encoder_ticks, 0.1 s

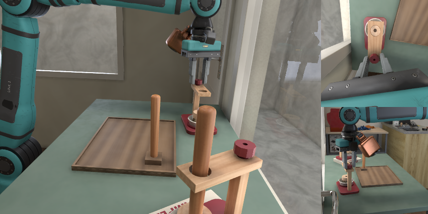R joints 0 8 87 0 84 -115, 744 -3 140, 0 0 -100, -91 -42 0, 32. Camera 695 -722 299, -9 94 -34, 99 11 4
2052,2141,3039,2051,3008,735,32

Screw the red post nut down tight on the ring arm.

2052,2142,3038,2051,3009,668,32
